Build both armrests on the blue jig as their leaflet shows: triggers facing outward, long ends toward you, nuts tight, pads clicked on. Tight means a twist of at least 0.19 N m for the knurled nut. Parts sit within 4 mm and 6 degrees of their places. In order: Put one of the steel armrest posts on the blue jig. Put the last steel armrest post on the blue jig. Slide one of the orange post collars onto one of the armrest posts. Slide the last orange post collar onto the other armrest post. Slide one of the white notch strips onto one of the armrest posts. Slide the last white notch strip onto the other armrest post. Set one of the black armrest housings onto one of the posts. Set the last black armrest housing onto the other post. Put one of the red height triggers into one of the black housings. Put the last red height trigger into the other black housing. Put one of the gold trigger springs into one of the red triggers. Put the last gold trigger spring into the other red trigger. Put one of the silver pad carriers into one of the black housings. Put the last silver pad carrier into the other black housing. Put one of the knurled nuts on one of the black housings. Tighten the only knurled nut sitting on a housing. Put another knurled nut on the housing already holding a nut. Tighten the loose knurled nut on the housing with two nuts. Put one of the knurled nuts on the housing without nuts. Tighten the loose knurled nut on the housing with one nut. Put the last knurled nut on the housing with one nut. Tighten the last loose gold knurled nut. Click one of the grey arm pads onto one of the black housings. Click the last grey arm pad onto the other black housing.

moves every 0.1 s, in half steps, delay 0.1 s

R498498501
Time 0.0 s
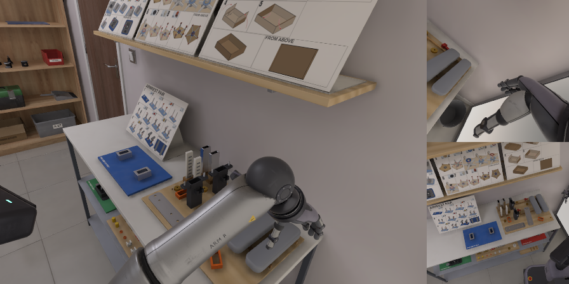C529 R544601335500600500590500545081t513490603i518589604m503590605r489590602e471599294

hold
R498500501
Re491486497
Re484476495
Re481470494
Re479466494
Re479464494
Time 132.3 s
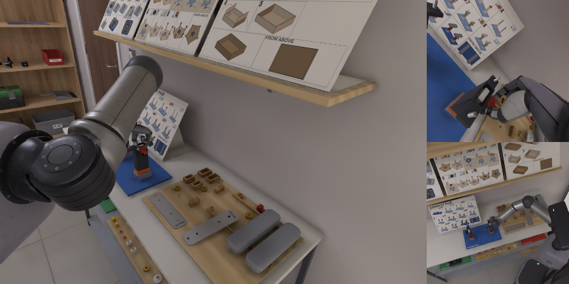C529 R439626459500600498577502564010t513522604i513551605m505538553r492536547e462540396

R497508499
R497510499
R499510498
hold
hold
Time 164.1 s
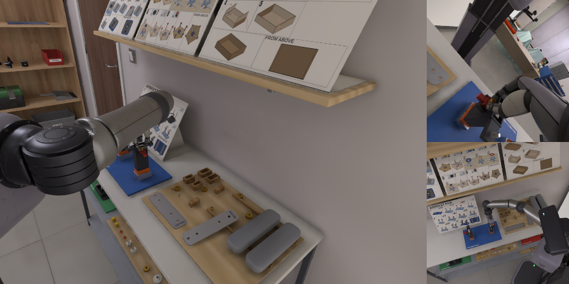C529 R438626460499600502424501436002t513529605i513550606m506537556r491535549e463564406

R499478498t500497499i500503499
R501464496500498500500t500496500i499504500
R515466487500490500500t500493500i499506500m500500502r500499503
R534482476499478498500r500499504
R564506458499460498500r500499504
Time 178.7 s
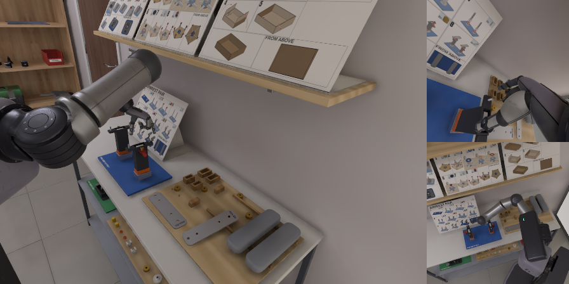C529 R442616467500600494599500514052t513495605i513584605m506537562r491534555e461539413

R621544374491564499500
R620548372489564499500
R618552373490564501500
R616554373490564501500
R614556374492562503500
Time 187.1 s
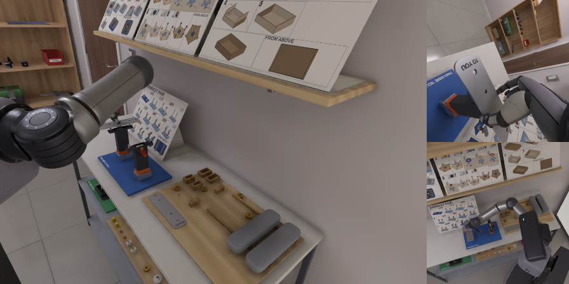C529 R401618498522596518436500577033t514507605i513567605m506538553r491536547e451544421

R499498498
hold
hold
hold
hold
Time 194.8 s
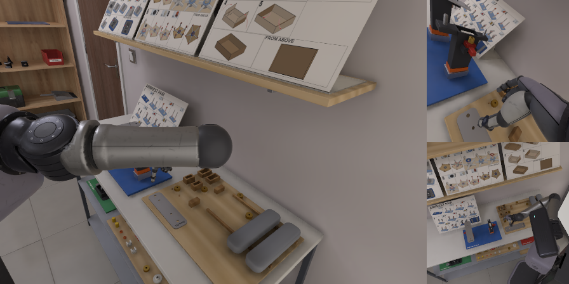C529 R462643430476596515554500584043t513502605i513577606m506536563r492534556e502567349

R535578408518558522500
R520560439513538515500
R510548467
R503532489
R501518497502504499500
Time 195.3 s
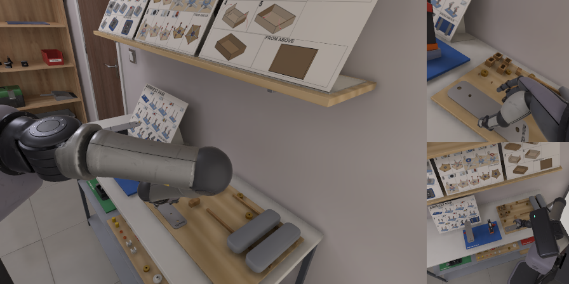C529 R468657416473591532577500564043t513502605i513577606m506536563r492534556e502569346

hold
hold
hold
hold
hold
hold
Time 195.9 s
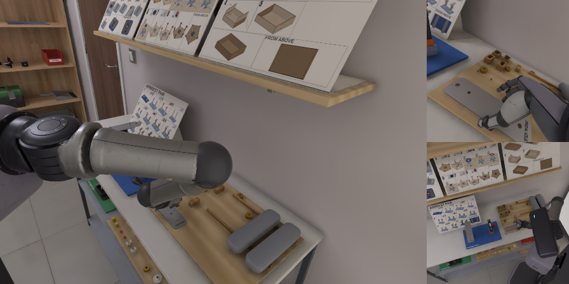C529 R468658416474591533578500563043t513502605i513577606m506536563r492534556e502569348

hold
R497500503
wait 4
R498500501
R498502501
R498506501
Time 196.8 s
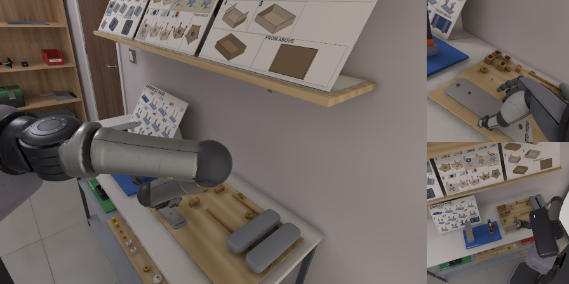C529 R468658416474591533578500563043t513502605i513577606m506536563r492534556e502569350

R498510501
R497512499
R498514501
R498514501
R498516501
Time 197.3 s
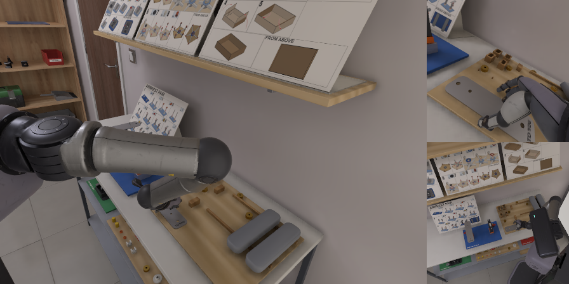C529 R468661416474591533578500563043t513502605i513577606m506536563r492534556e502569354

R498514501
hold
R497498499t500501500
R498498501
hold
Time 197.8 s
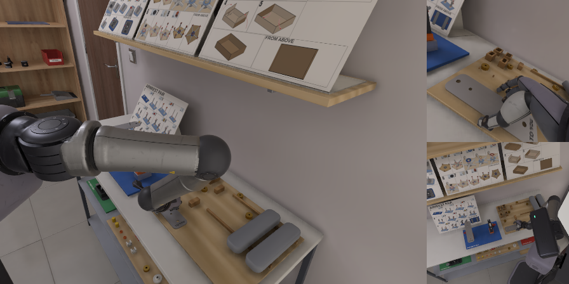C529 R468662416473591533578500563042t513502605i513577606m506536563r492534556e502569355

hold
Rt499501500
hold
Rt500504500i500496500
Rt500504500
hold
Rt500503500i500496500
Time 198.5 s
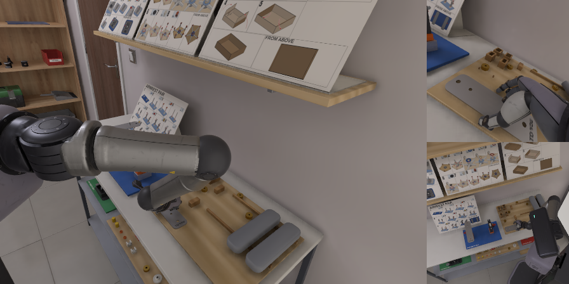C529 R468662416474591533578500563038t513505605i513573606m506536563r492534556e502569355

Rt500503500
Rt500503500i500496500
Rt500503500i500496500
Rt500504500i500496500
Ri500501500
Rt500502500i500498500
Rt500506499i500493499m500500498r500500498
R498500501t500506500i500492499
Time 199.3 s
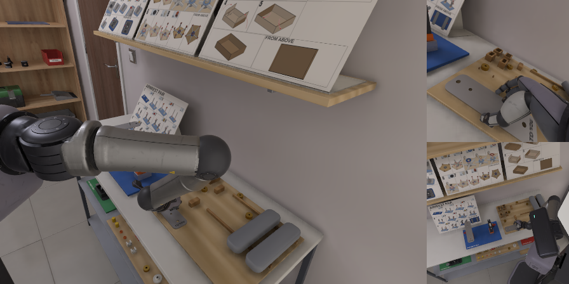C529 R468662416474591533578500563031t513509605i513568606m506536562r492534555e502569355

Rt500507499i500492499m500500497r500500498
Rt499509499i500492499r500500498
Rt499509499i500491499m500500497r500500498
Rt500509499i501490499r500500498
R497502499498500501500t500510499i501489499m500500498r500501498
Rt500511498i501487498m500500498
Rt500512498m500500498r500501498
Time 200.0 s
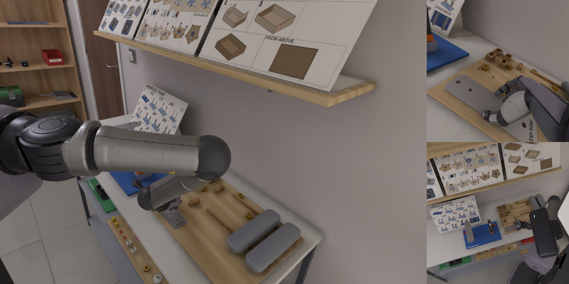C529 R468661416474591533578500563024t514514604i513565605m506537557r491534551e502569355

Rt500514498i501485497m500500498
hold
Rt500516497i502483496m500501498r500501498
Rt500517497i502482496
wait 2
R498488501
R497474503500502500500
R497456522500512500500t500514497i501485497m500500499r500500499
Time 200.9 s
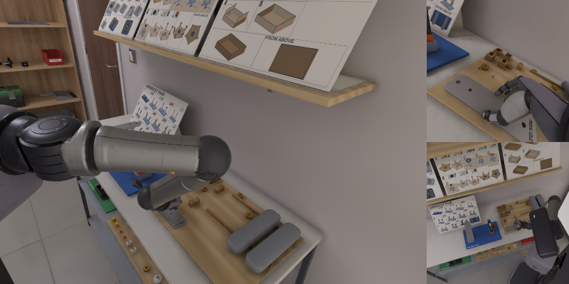C529 R468661416473591533578500563025t513514605i513564605m506538554r491536548e502569353

R497442543500528500500t500508499i500490499
R496426571500546500500i500491499
R492414591500562500500t501510498i501490498
R480402599500574500500t501512498i502488498
R466394595500580500500t501514498i502486497
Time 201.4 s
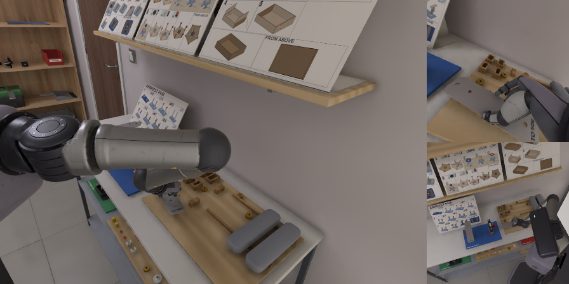C529 R468648428482591539591500541025t513513604i513564605m506538553r491536547e500563366

R444390586499582498500t501516497i501484496
R422392576499584498500t501518497i501482496
R405396569499584498500
R394402567500586500500e379456637
R387410567500586500500t501518496e358448625
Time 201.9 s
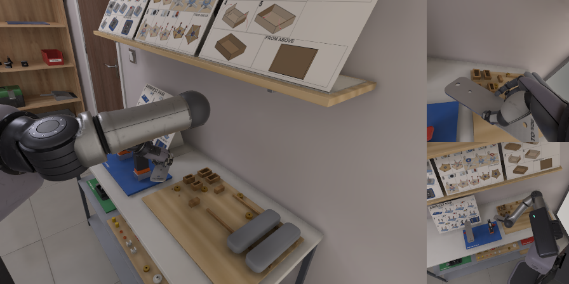C529 R458628445506591542599500486025t513513605i513563605m506538553r491536547e484554396

R385416565500586500500e340442610
R388424564500582500500e335444588
R396434562500578500500e339454566
R414454552501564502500e359470546
R435474538501548502500e390486530
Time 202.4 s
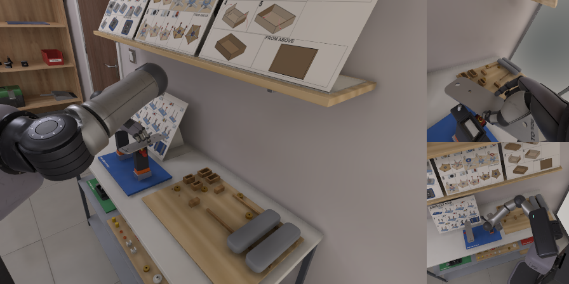C529 R438613458528591531576499435025t513513605i513564605m506538553r491536547e453544414

R459496524503528501500e428496517
R481512513503514501500e456498508
R493516504e474498504
Re484494501
R497504499
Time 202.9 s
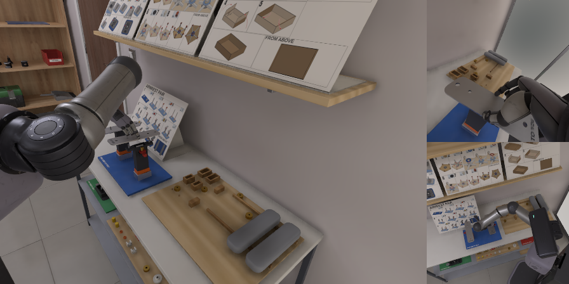C529 R432613462533591527564500423025t513513605i513564605m506538553r491536547e443544416

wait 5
R499498496
hold
hold
hold
hold
R501502496501502497500
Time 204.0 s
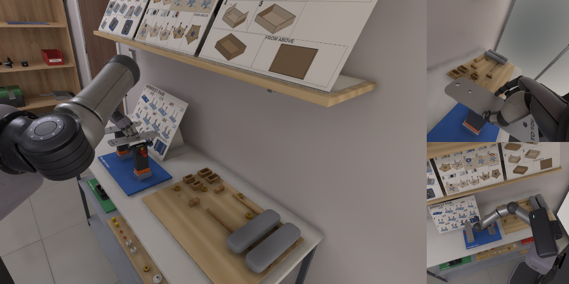C529 R432614462532591527564500423025t513513605i513564605m506538553r491536547e442543416

R501506496503502497500
R501510496504502494500
R501512496506502494500
R501512496
R501510496503502497500
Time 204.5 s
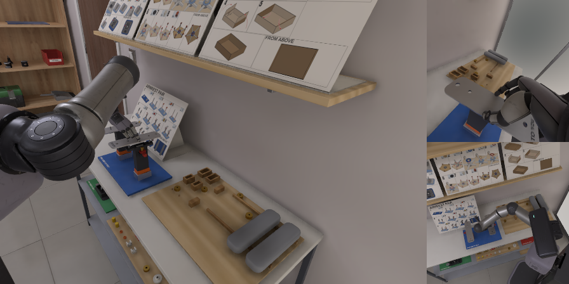C529 R433616461536589529563500422025t513513605i513564605m506538553r491536547e442544416

hold
R499506498
R497506499
R497508499
R499510498
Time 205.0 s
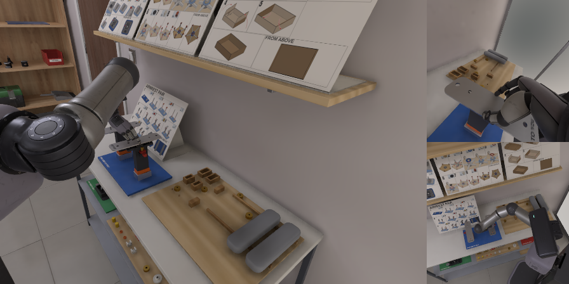C529 R433618461536589529562500422025t513513605i513564605m506538553r491536547e441545417

R499510498
R499512498
R497512499
R497512499
R499512498
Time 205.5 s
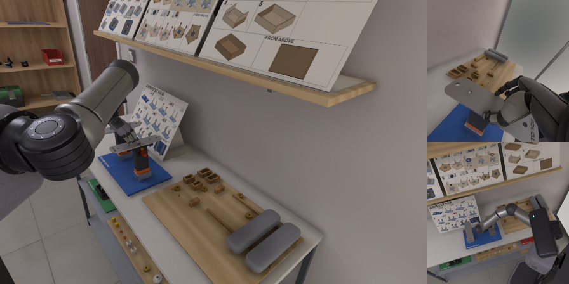C529 R433621461536589529562500422025t513513605i513564605m506538553r491536547e441547417

R499510498
hold
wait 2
Rt501516497i502484496
R499498498t501507499i501494499m500499503r500499503
R499496498t500494500i500508500m500500505r500499504
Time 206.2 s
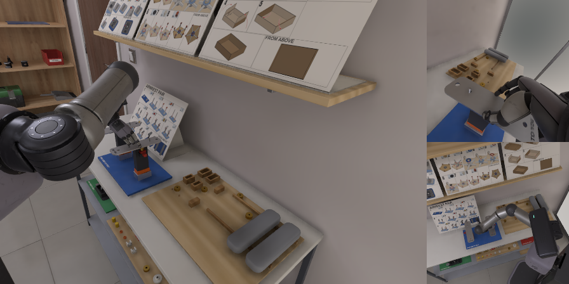C529 R433622461536589529562500422025t513513605i513564605m506538553r491536547e441548417

R499492498t500487500i500515500m500498507r500497506
R499476498t499485500i499516500m500499506r500498506
R497462499t500491500i500509500m499500505r500499505
R497464499
Rr500501501
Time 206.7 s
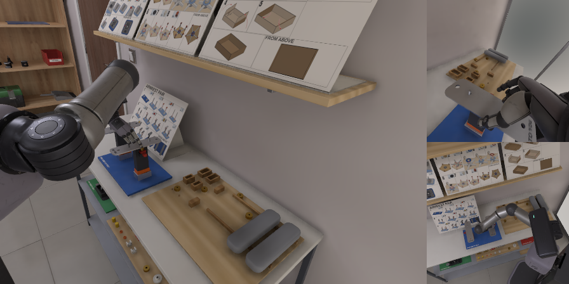C529 R433618461536588529562500422045t513500605i513579606m505536562r492533555e442545417

Ri500499500
hold
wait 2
Rt500499500i500502500
Rt500496500i500505500
Rt500492499i500508499
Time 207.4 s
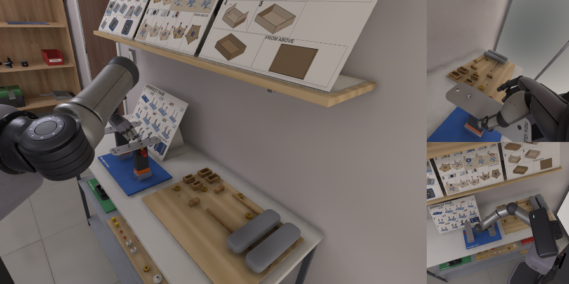C529 R433617461536589529562500422048t513498605i513581606m505537563r492534556e442544416

Rt500491499i500508498
hold
hold
hold
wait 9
R517500494499486503500t500505501i500497501
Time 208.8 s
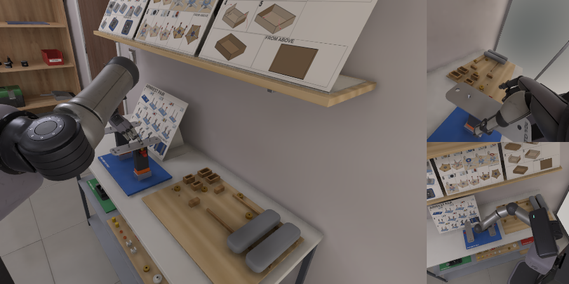C529 R433617461536589529562500422060t513490603i513588604m505537563r492534556e442544416

R539502489497472503500t500510499i500491499
R564502483494450506500t500514494i500488494
R583500477490430508500t500514488i500488489
R595502475486416509500t500510492i500492493
R599506474482408508500t499505499i500495499m500500499r500500499
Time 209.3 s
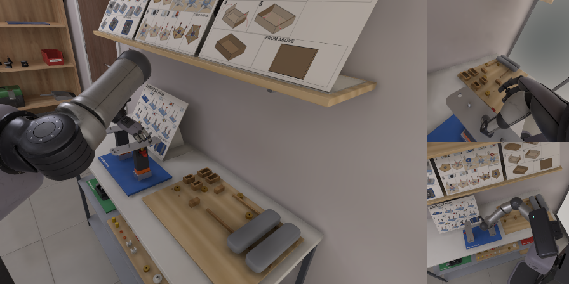C529 R447617459519592535588500453033t513509595i513571596m505537563r492534556e456537410

R601512475481404506500t500501496i500498495m501500500r500499500
R601518475480402504500t500501498i500499499m500500499r500500499
R601528475480402502500t500506498i500495499m500500498r500500498
R601536475479404499500t500500498i500500498m500500501r500501500
R601548475480404496500t500502498i500499498m500500501
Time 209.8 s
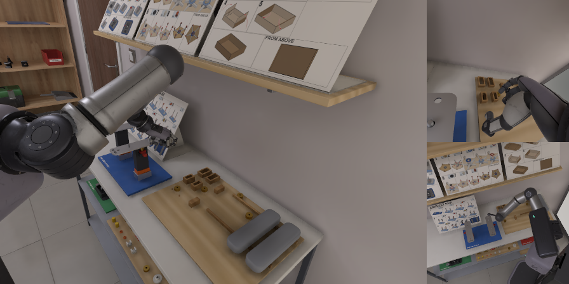C529 R467623454495596526599500517028t513512592i513567594m505537562r492534554e478533393

R602558477481404494500t500497498i500503497r500500502
R600570478482402491500t500501499i500499500m500500499r500499500
R596578479484402489500t500498500i500501499m501500500r500499500
R592584478487404485500m501500500
R587588478488404483500t500498500m500500501
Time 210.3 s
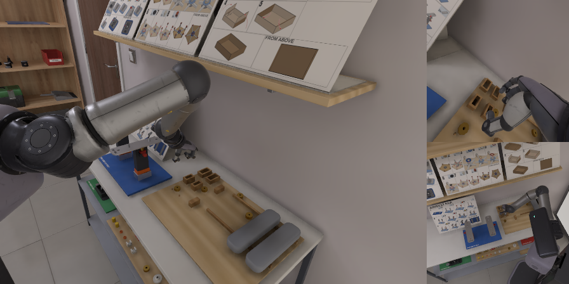C529 R484636450489599511572500569030t513510591i513568592m506537562r492533555e491539379

R581590477490404482500m499500500
R575590477492406482500
R563584481492416484500
R551576481495430485500
R534562487497452491500
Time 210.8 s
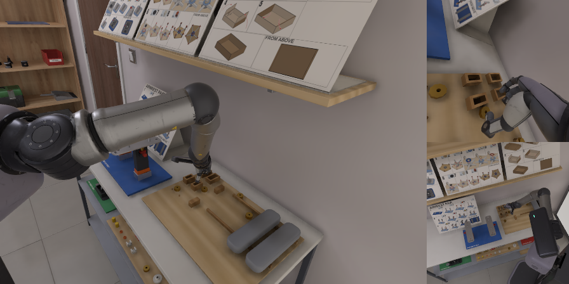C529 R499653446498600500519500598031t513510591i513569592m505537562r492533555e495551376

R518548490
R507530496
hold
hold
hold
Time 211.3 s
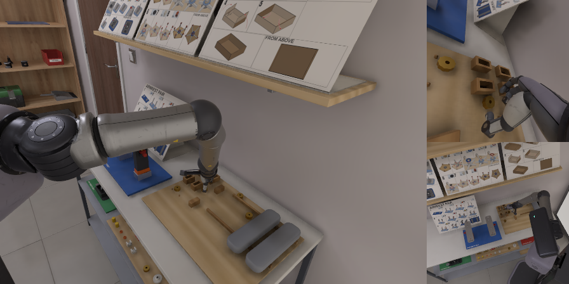C529 R502660445500600500508500600031t513509591i513569592m505537562r492533555e497558376

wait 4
R498498501
hold
hold
R496506501t500504500i500496500
R496514501501500497500
R496524501i500495500
R498526501t501505500i501495500
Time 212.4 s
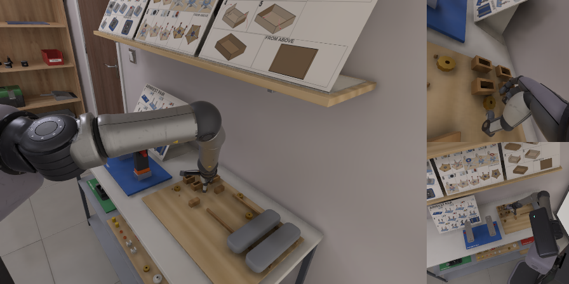C529 R501661446500600500508500600026t513513591i513566592m505537562r492533555e497560376

R498522501i501495500
R500516500i501495500
Ri500495500
R497504499i500495500
Rt500502500i500495500
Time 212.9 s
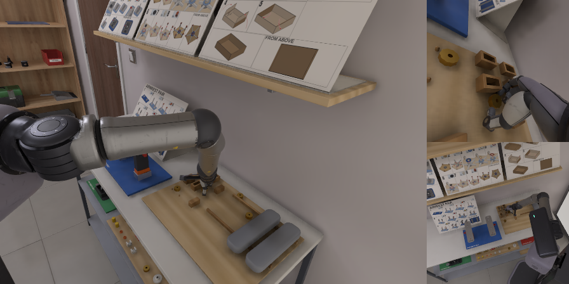C529 R502665446501600500508500600018t514517591i514558592m505537562r492533555e497563376

Rt500504500i501495500
Rt501505500i501495500
Rt501505499i501494499
Rt500501499i500498499
Rt500503498i501496497m500500498r500501499
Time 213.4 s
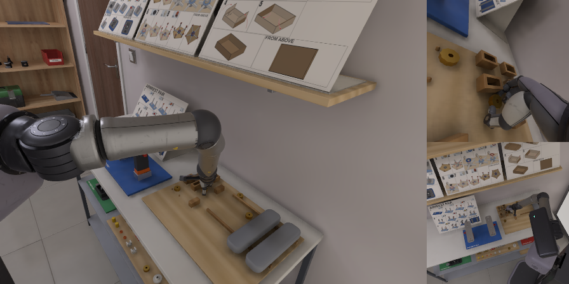C529 R501665446501600500508500600012t514520591i515553593m505536562r492533555e497563376

Rt500506497i501494496m500500497r500500497
hold
R499496498t500506498i501492497m500500497r500500498
R499482498r500500498
R494462500500496500500m500500497r500500498
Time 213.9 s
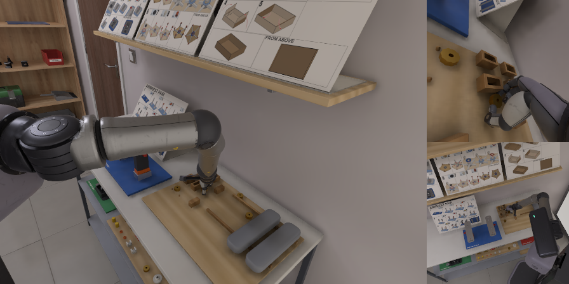C529 R501665446501600500508500600011t514522591i515554592m505537558r492534552e497563376

R477434506500482500500
R457408510500464500500m501500497r500500498
R430390512500444500500
R415382516500428500500
R402384515499416498500m500501498r500501498e468410517
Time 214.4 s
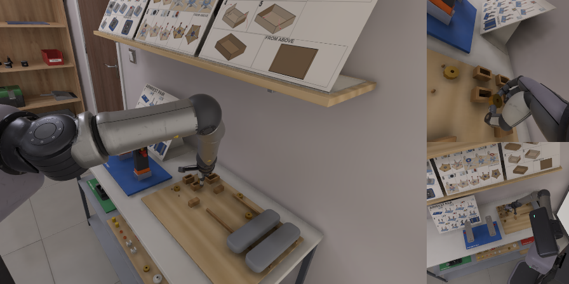C529 R494650447500600501488499599011t514522591i515554592m506537555r492534549e495549376

R398388517497408499500
R394396518497406499500
R390404517498404501500
R386416519500402500500r500501499
R384426517500400500500
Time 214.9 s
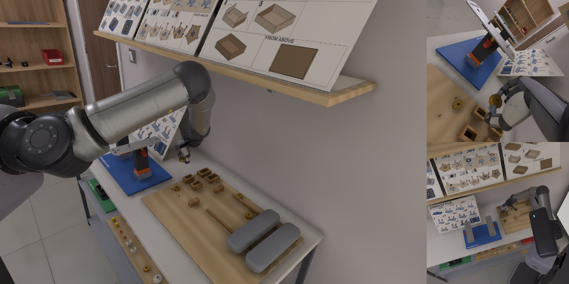C529 R474630451500600501433500574011t514522591i515554592m506538553r492535548e488536382

R381438516500400500500
R377448515498402501500
R372456515498402501500
R368462514498402501500
R365468511501406502500
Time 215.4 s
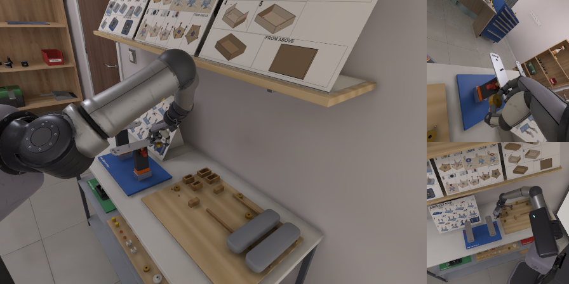C529 R451619455500600500401500515011t514522591i515554592m506538553r492535547e477534394

R368472510501410502500
R384480507501424502500
R409490505500440500500
R440506503500464500500
R468520500
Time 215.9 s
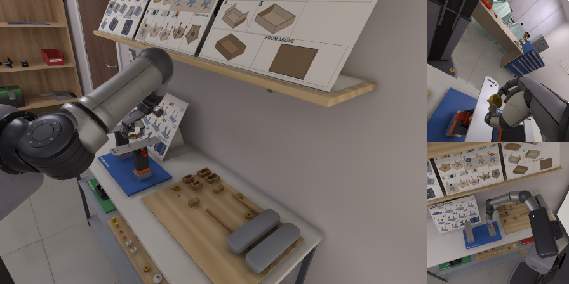C529 R428615457500600500407500462011t514522591i515554592m506538553r492535547e464537406

R487520498
hold
hold
hold
R497500499
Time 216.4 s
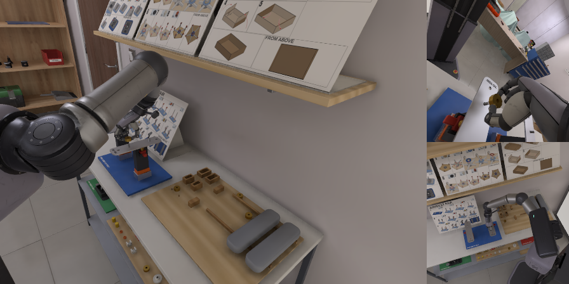C529 R426618457499600500409500458011t514522591i515554592m506538553r492535547e463538407

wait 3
R497500499
R497506499
R499510498499498498500
R499512498
R499514498
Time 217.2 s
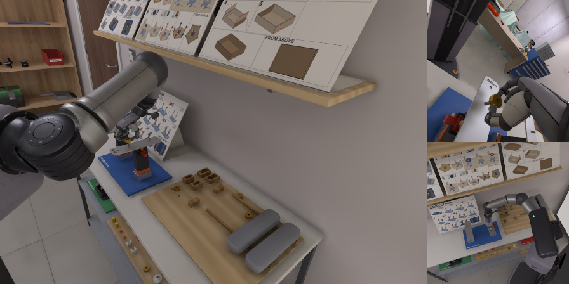C529 R426619457500600500409500458011t514522591i515554592m506538553r492535547e462539408

R497512499
R497512499
R497510499
R497510499
R497510499
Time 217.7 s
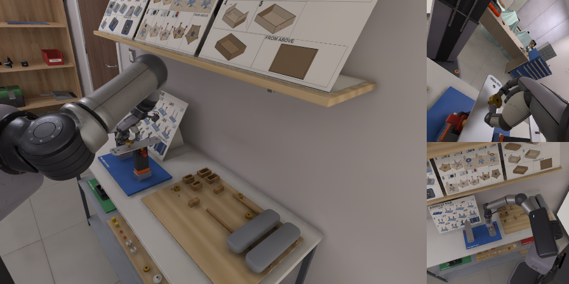C529 R426622457500600500410500457011t514522591i515554592m506538553r492535547e462541409

R497510499
R497510499
R499508496
hold
R499502496
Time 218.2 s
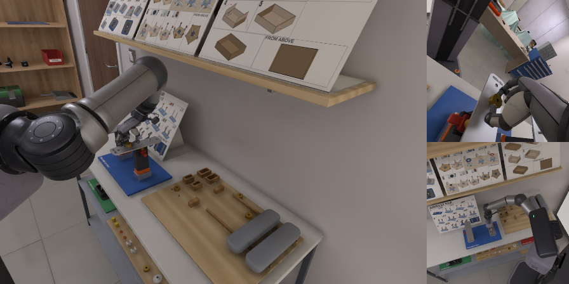C529 R426624457500600500410500457011t514522591i515554592m506538553r492535547e462542409

hold
hold
R500500500500510500500t500506497i502491496r500501500
R500498500500526500500t500507497i502490496
R500498500500566500500e527468472
R502498499500608500500
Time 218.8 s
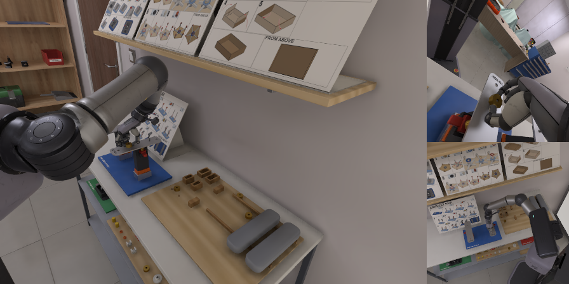C529 R426624457500600500405500469011t514522591i515554592m506538553r492536547e464540408

R501498497500638500500
R501498497501652502500
R501498497501658502500
R501498497501660502500
R501498497500660500500
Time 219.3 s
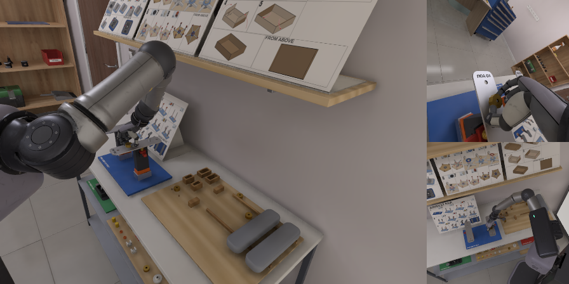C529 R426624458500600500416500554011t513522591i515554592m506538553r492536547e468528398

R503498495500662500500e418440502
R504498494500662500500
R506498494499662498500e371460524
R504498492501660496500e360476527
R502498493501660496500
